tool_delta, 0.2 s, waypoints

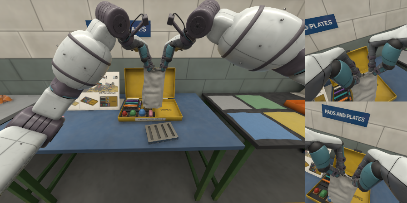R 52 101 563, -37 92 15, -7 -19 98, 0, tips 18 42 153, 27 56 152, 6 60 153. L -17 102 562, 37 92 15, -8 19 -98, 0, tips 18 -45 152, 31 -57 153, 5 -60 154. Base. Camera 1301, 0 48 88, 100 0 0

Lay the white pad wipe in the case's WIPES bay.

R500500500499499500500t506525490i502488495m500494496 L499500500500500500500t506475490i497514493m502508495 B508474500
